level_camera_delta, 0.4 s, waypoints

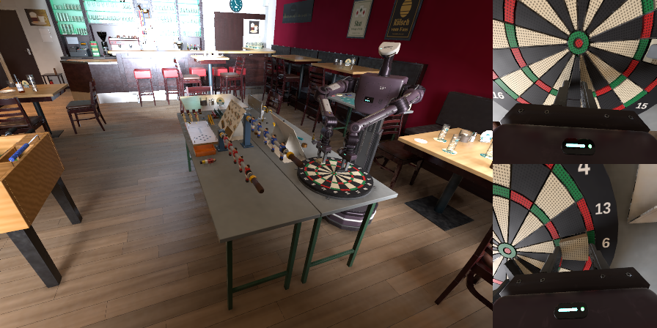R 560 788 1471, 0 100 0, -34 0 94, 53. L 683 787 1355, 0 100 0, -35 0 94, 23. Base. Camera 852, 1 50 87, 100 -2 0

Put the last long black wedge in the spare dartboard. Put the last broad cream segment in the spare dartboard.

R500516500500500500490 L500516500500500500478 B500500500
